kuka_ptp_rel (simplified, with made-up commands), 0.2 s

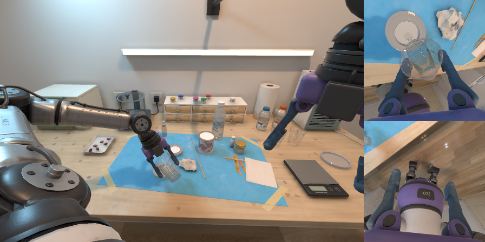R joints 116 1 -80 84 -65 102 -91, 371 67 353, 0 0 -100, 0 -100 0, 100. L joints 47 99 -68 117 103 -49 -92, 374 435 65, 26 -33 -91, 93 -18 33, 61. Torso joints 204. Camera 102 66 520, 60 64 -48, 73 -69 0

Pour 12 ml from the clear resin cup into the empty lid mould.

L: GRIP(58.2)
